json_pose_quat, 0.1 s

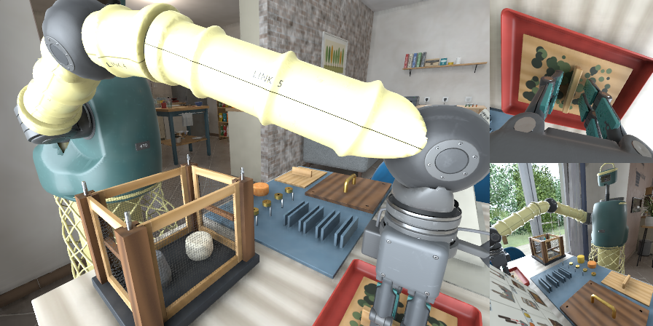R 1016 -260 36, 0 0 -100, -19 -98 0, 40. Base. Camera 970 -546 328, -49 82 -29, 86 50 -3
{"arm": {"position": [1.016, -0.260, 0.036], "rotation": [0.002, 0.995, -0.097, 0.001], "gripper": 0.040}, "base": [0.000, 0.000, 0.000]}

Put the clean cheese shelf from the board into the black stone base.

{"arm": {"position": [1.017, -0.260, 0.040]}}
